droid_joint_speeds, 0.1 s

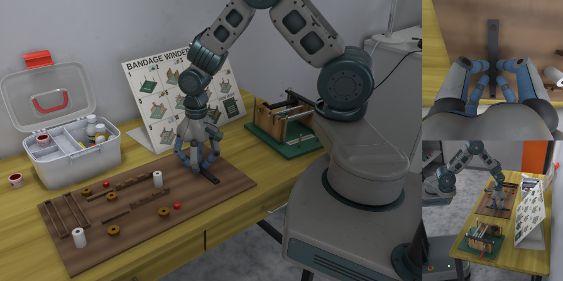R joints 55 -65 39 114 0 28 -15, 505 -73 27, 0 0 -100, 91 42 0, 28, tips 0 -23 158, 24 0 158, 0 25 157, -24 0 158. Torso joints 582. Base. Camera 32 637 624, 44 -73 -52, -86 -52 0

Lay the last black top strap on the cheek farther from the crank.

[0.00, 0.00, 0.00, 0.00, 0.00, 0.00, 0.00, 0.84, 0.000, -0.012, -0.009, 0.000, 0.000, 0.000, 0.000, 0.000, 0.000, 0.024, 0.000, -0.008, 0.000, 0.000, 0.000, 0.00]
